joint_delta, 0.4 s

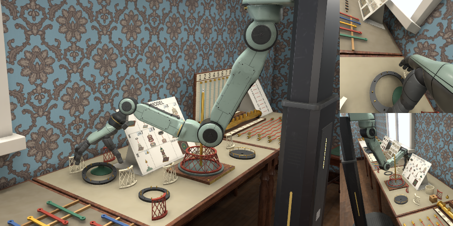R joints -28 18 94 9 -76 -14, 593 326 829, 0 0 -100, 74 67 0, 115, tips 19 -30 138, 27 142 138, 5 142 139, -16 143 135. Torso joints 627. Base. Camera -461 1250 1348, 59 -78 -22, -80 -60 1

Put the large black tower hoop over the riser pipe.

R508505479528502461500t500500500i500500500m500500500r500500499
